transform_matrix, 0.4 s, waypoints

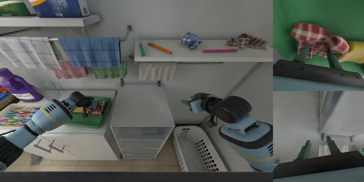R 490 -290 1014, 76 10 -64, -30 93 -20, 51. L 587 317 826, 44 -6 -90, 12 99 0, 57. Base. Head 0 43. Camera 151 0 1398, 73 0 -68, 0 -100 0
right matrix: -0.575 -0.296 0.763 0.490 -0.341 0.934 0.105 -0.290 -0.744 -0.200 -0.638 1.014; gripper: 0.051
left matrix: -0.889 0.122 0.442 0.587 0.108 0.993 -0.056 0.317 -0.446 -0.001 -0.895 0.826; gripper: 0.057
base: 0.000 0.000 0.000
head: 0.001 0.752

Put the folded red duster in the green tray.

left matrix: -0.889 0.122 0.442 0.587 0.109 0.993 -0.055 0.316 -0.446 -0.001 -0.895 0.824; gripper: 0.062
